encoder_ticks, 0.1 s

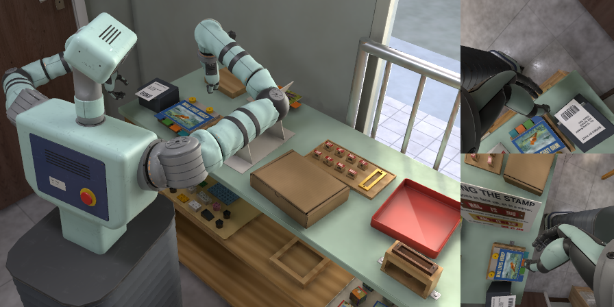R joints 92 41 -51 95 131 -125 -105, 530 -38 301, 56 49 -67, -51 -44 -74, 29, tips 13 18 104, 18 60 105, 3 60 105. L joints 48 68 -31 104 109 -111 -115, 535 333 154, 73 -13 -67, 66 -11 75, 25, tips 13 -21 105, 17 -58 105, 3 -58 105. Torso joints 227. Base. Camera -654 -761 1139, 68 37 -63, 48 -88 0
3096,2514,1462,3128,3537,622,856,29,13,18,104,18,60,105,3,60,105,2595,2819,1701,3233,3286,780,739,25,13,-21,105,17,-58,105,3,-58,105,227,0,0,2048

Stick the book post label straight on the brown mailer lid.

3095,2514,1462,3127,3537,622,855,30,13,19,105,18,61,105,4,60,105,2598,2810,1698,3224,3279,781,735,25,13,-21,105,17,-59,105,3,-58,105,227,0,0,2048
